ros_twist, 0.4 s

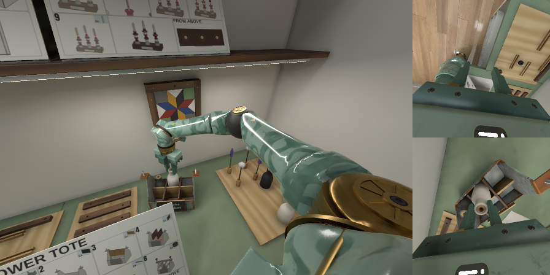R 563 -252 966, 0 0 -100, -93 -36 0, 27. L 451 477 1059, 0 0 -100, 96 -29 0, 50. Base. Head -42 34. Camera 111 -59 1461, 62 -55 -56, -67 -74 0

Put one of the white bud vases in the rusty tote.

right_twist: {linear: {x: -0.001, y: -0.001, z: -0.094}, angular: {x: 0.00, y: 0.00, z: 0.00}}
right_gripper: {position: 0.021}
left_twist: {linear: {x: 0.000, y: 0.000, z: 0.000}, angular: {x: 0.00, y: 0.00, z: 0.00}}
left_gripper: {position: 0.050}
cmd_vel: {linear: {x: 0.000, y: 0.000}, angular: {z: 0.000}}
head: {pan: 0.00, tilt: 0.00}
